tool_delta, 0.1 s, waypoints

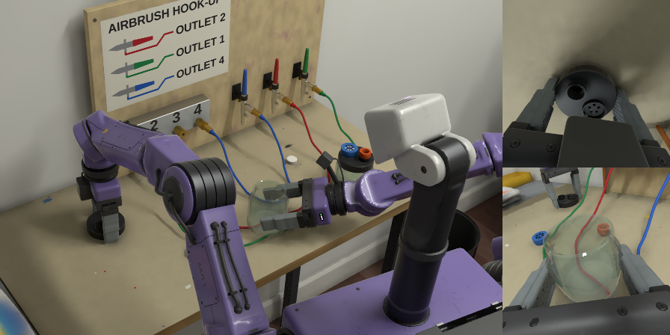R 84 981 1155, -95 30 8, 8 0 100, 79. L -238 1009 1129, 0 100 0, -40 0 92, 74. Base. Camera 1023, 3 61 80, 100 -5 0

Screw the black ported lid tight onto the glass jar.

R498501501500499500490 L499500499500500499490 B500500500
